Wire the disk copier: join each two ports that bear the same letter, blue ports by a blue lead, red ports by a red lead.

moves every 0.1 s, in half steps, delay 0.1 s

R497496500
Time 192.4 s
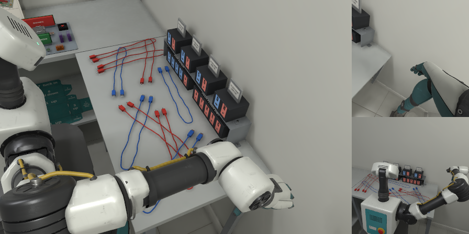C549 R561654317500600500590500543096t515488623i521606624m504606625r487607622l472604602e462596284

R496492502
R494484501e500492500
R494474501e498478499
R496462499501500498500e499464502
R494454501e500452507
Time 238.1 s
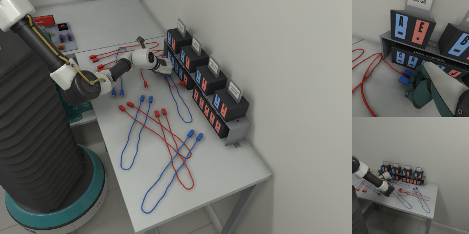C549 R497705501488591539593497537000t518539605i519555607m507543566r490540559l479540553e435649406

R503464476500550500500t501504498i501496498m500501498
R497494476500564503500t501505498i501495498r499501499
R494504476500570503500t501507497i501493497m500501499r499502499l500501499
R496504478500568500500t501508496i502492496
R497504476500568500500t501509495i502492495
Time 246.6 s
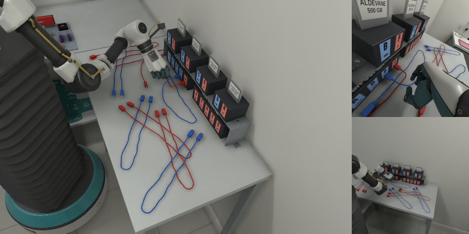C549 R499694480520596521559505420008t517530607i518564608m507543574r490540566l479539559e430656425

R472500483486436507500
R469500484485436505500
R469500484483436504500
R469500484485436502500
R471500485486436501500
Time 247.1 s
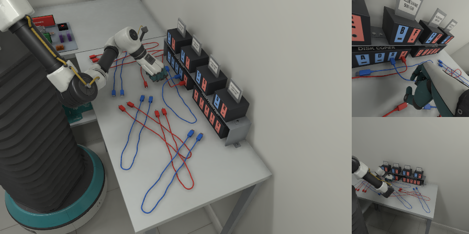C549 R491695475505599514593501463008t517530607i518564608m507544574r490540566l479539559e432651405

R471500485486436498500
R469500487486436495500
R469502487487440494500
R472506489488448495500
R482520493493464496500
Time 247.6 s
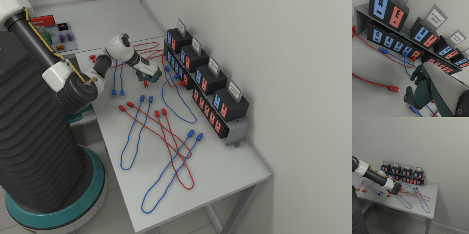C549 R484696470503600503599497516008t517530607i518564608m507544574r490540566l479539559e438637388

R490532499496482499500
R496526502
R497510503
hold
hold
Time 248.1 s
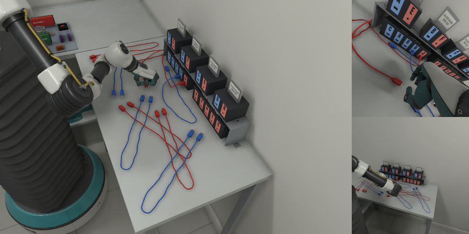C549 R483701470503600501596496528008t517530607i518564608m507544574r490540566l479539559e435638385

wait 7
R499498504
hold
hold
hold
R496504517
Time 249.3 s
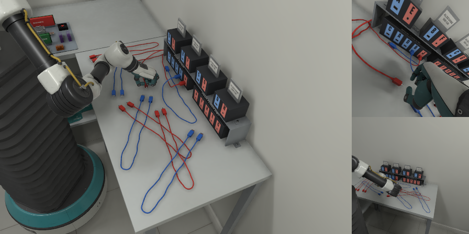C549 R483701470503600501596496528008t517530607i518564608m507544574r490540566l479539559e435638386

R490510533
R485516548
R484516552500498500500
R485520551
R487524545
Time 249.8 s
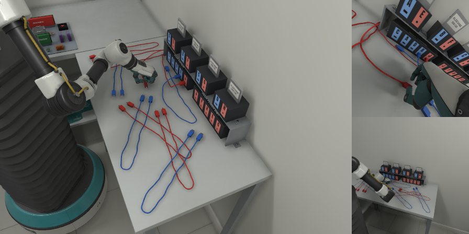C549 R480704479503600501596497529008t517530607i518564608m507544574r490540566l479539559e425651395

R492526527
R495524509t500504500i501495500
R500514494
R501506490i500495500
Rt500502500i500495500
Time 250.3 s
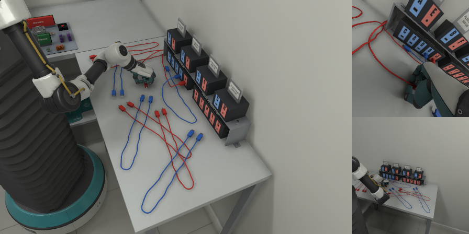C549 R479710483503600501596497529003t518534606i518560608m507544574r490540566l479539559e418658402

Ri501495500
R500500500t500502500i501495500
Rt500502500i501495500
Rt500501500
Rt500503498i500496498m500500499r500500499
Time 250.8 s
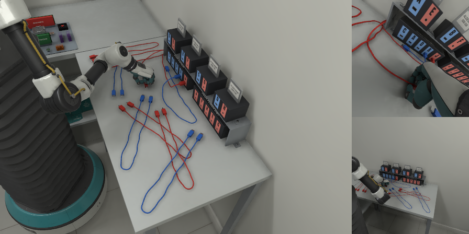C549 R479710482503600501596496529000t518536607i519554608m507544574r490540566l479539559e419657401

Rt501507496i501493496m500500497r500500497l500500497
R497490500t501511494i502490494
R497472500500498500500m500500497r500500497
R505462504500486500500t501508496i502492496m500500497r500500497l501501498
R510470506500466500500t500505498i501495498m500500497l501501498
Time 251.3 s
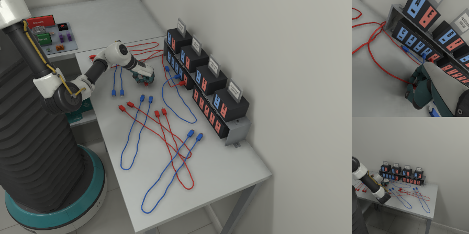C549 R479707482503600502595496530000t518537606i519552607m507544571r490540563l479540556e420656401

R515482510500450500500t500504498i501496498m500500497r500500497l500501498
R518492513500440500500m500500497r500500497l500500498
R519496514500438500500t501506498i501495497m500500497l500500498
R521496513500438500500m500500497r500501498l500501498
R519496514500438500500t501507497i501494496m500500497r500501498l500501498
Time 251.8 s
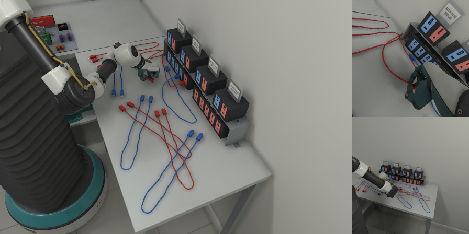C549 R484704484502600502572497569000t518536606i520552608m507544566r490540559l479541553e434644393

R519496514500436500500t501508496i501493496m500501498
R519496514500438500500t501509496i501492495m500501498r500501499
R519496511500442500500t501509495i501491494
R518496510502444501500t501510495i499490494r500501499
R516496509502444501500r499501499
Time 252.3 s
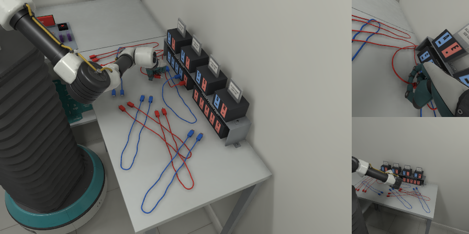C549 R489704487501600503528497596000t518537606i520552608m507545563r490541557l478541551e447632394

R515498510500446500500r499501499
R512506511500454500500r500502499
R506514511500462500500t501509496i501492495
R500524506500478500500t500506498i500494497l500500499
R497526503500490500500t500505498i500495497
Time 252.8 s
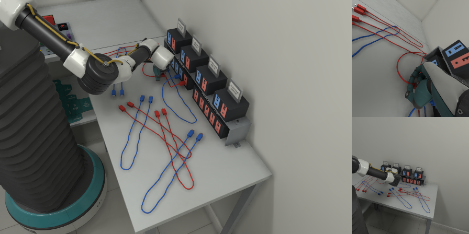C549 R493706490499600503489497599000t518537606i520552608m507545563r490543556l478542551e451632404

R496518499
R497506500
hold
hold
Rl500500501
Rt501503498i501498498m500500502r500498502
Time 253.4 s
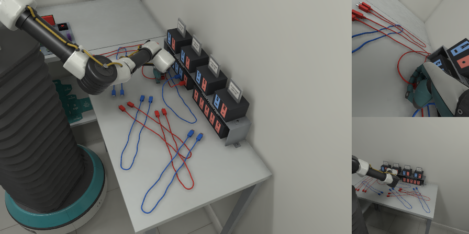C549 R493710490499600504487496599000t517537606i519553608m507545563r490544555l478542550e450636407

Rt500497500i499506499m499499507r500496504l501498505
Rt501494500i499510500m499500507r500499506l501498507
Rt500493501i498510500m500499505r500499508
Rt500493501i499507501m500500502l500499504
Rt500495501i499504500m500500502r500499503l500500502
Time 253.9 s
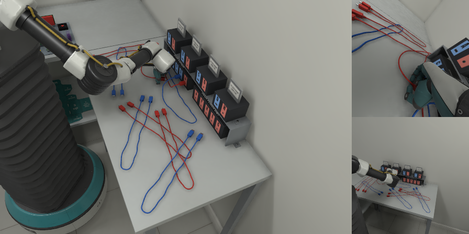C549 R493710489499600503487496599005t518533606i518561607m506544570r490541562l479539557e450636407

Rt500496501i500501500m500500502r500500502
R497494500m500500502
R497478500t500501500i500497499m500500502r499500500
R499460502500502500500t500507498i501493498m500500499r500500497l501500498
R499446504500514500500t501511496i502490496m500500497r500500497
